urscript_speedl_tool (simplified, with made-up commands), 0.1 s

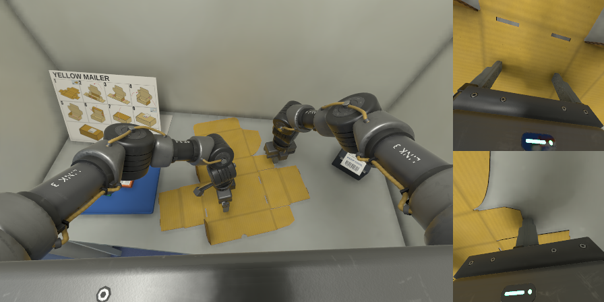R 205 814 459, 0 100 0, 98 0 22, 0. L -15 812 303, 0 100 0, -23 0 97, 104. Base. Camera 826, 0 85 53, 100 0 0

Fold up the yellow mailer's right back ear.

right: speedl(in_tool([0.002, -0.005, -0.002, 0.00, 0.00, 0.00]), a=5)
right: rq_move(255)
left: speedl(in_tool([0.000, 0.000, 0.000, 0.00, 0.00, 0.00]), a=5)
left: rq_move(15)
set_base([0.000, 0.000, 0.00])
